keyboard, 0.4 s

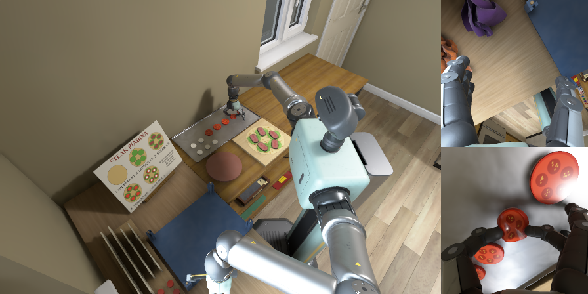R 101 1203 1298, 4 100 0, 99 -4 -10, 30, tips 0 -26 128, 23 80 144, 0 22 129, -23 81 144. L 3 921 174, 0 100 0, -3 0 100, 126, tips 0 76 145, 23 -74 147, 0 -74 147, -23 -74 147. Base. Camera 1216, 1 77 64, 100 -1 0

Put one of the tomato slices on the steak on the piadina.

R> a1 r2 j1 x6 thumb 0 -6 2 index 0 22 -15 middle 0 11 3 ring 0 20 -13
